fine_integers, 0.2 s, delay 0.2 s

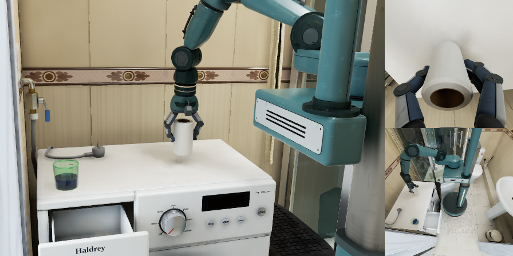R 500 221 78, 10 -2 -99, 12 99 0, 49, tips 0 -34 122, 10 29 123, -10 29 123. Camera -642 590 421, 91 -32 -26, -32 -95 4
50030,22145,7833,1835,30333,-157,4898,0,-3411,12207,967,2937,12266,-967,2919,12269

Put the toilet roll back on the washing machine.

58011,16586,7816,1832,30314,-165,3448,0,-2043,12013,967,1820,12094,-967,1887,12101
